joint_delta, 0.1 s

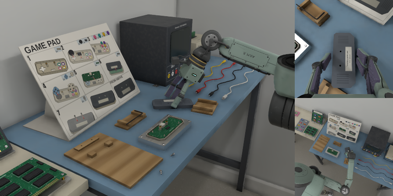R joints 94 80 -75 117 -83 80 -20, 660 -191 28, 38 32 -87, 65 -76 0, 69. Torso joints 571. Base. Camera 152 703 487, 52 -75 -41, -82 -57 0

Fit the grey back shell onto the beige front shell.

R500501501500501500500487 B500500500
